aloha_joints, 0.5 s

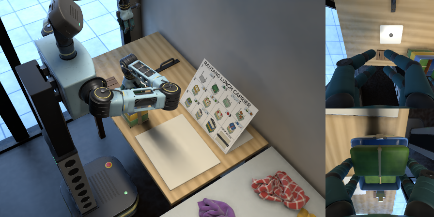R joints 78 20 -99 117 -107 84 98, 314 -2 994, 0 0 -100, -100 -1 0, 94, tips 19 -55 132, 19 55 132, -19 50 133, -19 -50 133. L joints 104 65 -98 104 -84 93 -50, 465 305 1146, 0 0 -100, 2 -100 0, 14, tips 19 15 131, 19 -15 131, -19 -15 131, -19 15 131. Torso joints 830. Base. Camera -182 -1055 2312, 34 53 -78, 84 -54 0
[1.809, 1.135, -1.705, 1.822, -1.457, 1.624, -0.871, 0.13, 0.019, 0.015, 0.131, 0.019, -0.015, 0.131, -0.019, -0.015, 0.131, -0.019, 0.015, 0.131, 1.358, 0.355, -1.732, 2.048, -1.860, 1.457, 1.717, 0.84, 0.019, -0.055, 0.132, 0.019, 0.055, 0.132, -0.019, 0.050, 0.133, -0.019, -0.050, 0.133, 0.830, 0.000, 0.000, 0.000]

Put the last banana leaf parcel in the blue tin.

[1.809, 1.135, -1.705, 1.823, -1.457, 1.624, -0.871, 0.13, 0.019, 0.015, 0.131, 0.019, -0.015, 0.131, -0.019, -0.015, 0.131, -0.019, 0.015, 0.131, 1.325, 0.345, -1.767, 2.020, -1.907, 1.426, 1.713, 0.71, 0.019, -0.051, 0.133, 0.019, 0.050, 0.133, -0.019, 0.049, 0.133, -0.019, -0.050, 0.133, 0.830, 0.000, 0.000, 0.000]
